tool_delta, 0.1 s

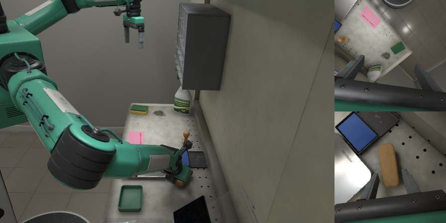R 82 683 739, 29 84 46, 85 0 -53, 50. L -146 288 1216, 0 100 0, -62 0 78, 110. Camera 716, 2 47 88, 100 -4 0

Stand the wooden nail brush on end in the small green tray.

R501500509500500500500 L502501499500500500500
